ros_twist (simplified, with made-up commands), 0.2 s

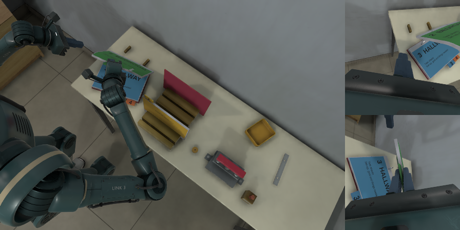R 471 -42 969, 59 64 -50, 58 9 81, 7. L 481 139 923, 62 -33 -71, -47 -89 1, 0. Base. Camera 185 -458 1755, 30 14 -94, 57 -82 6

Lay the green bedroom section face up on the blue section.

right_twist: {linear: {x: -0.046, y: 0.005, z: -0.067}, angular: {x: 0.12, y: -0.72, z: 0.15}}
right_gripper: {position: 0.000}
left_twist: {linear: {x: 0.000, y: 0.000, z: 0.000}, angular: {x: 0.00, y: 0.00, z: 0.00}}
left_gripper: {position: 0.000}
cmd_vel: {linear: {x: 0.000, y: 0.000}, angular: {z: 0.00}}
